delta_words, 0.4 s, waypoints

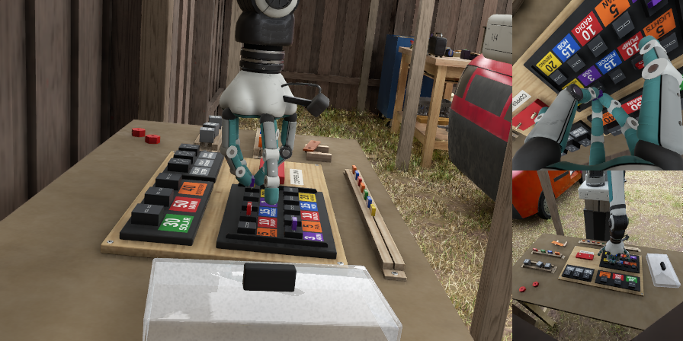R 14 233 827, 0 100 0, -100 0 4, 3, tips 0 -10 146, 91 -29 144, 6 7 146, -6 7 146, -92 -30 144. Base. Camera 1153, 2 26 96, 100 -8 0

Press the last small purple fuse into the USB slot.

R down 4 near 1 tipaway 0 close 3t500515491i500499500m489488490r510487490l502501500
